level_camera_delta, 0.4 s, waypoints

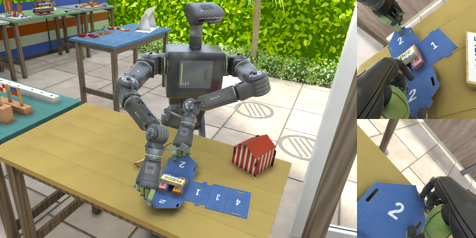R -51 734 819, 2 100 7, -21 7 -97, 35, tips 15 13 109, 15 83 111, 6 44 75, -10 40 66, -21 39 59. L 33 736 1068, -2 100 -8, 29 8 95, 36, tips 15 -11 110, 15 -81 110, 6 -43 75, -9 -40 66, -21 -39 60. Base. Camera 1578, 2 46 89, 100 -5 0

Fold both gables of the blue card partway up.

R510460530501500500496t500500500i501494499m500500500r500500501l500500501 L491459470500500500496t500497498i500500500m500500500r500500500l500500500 B500500500
